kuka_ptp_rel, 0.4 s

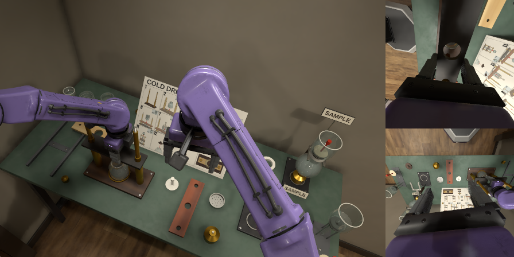R joints 143 37 72 92 1 -133 92, 432 -158 1204, 0 0 -100, -18 98 0, 86. L joints 131 4 27 86 -13 -62 -39, 546 110 887, 0 1 -100, 100 0 0, 57. Torso joints 697. Base. Camera 124 -225 1729, 59 14 -79, 36 -93 11

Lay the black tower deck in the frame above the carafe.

R: PTP_REL {A1 -0.03, A2 0.11, A3 0.01, A4 0.11, A5 -0.08, A6 0.05, A7 -0.03}
L: PTP_REL {A1 -1.51, A2 0.25, A3 0.23, A4 -0.08, A5 -1.80, A6 1.15, A7 0.49}
L: GRIP(46.0)
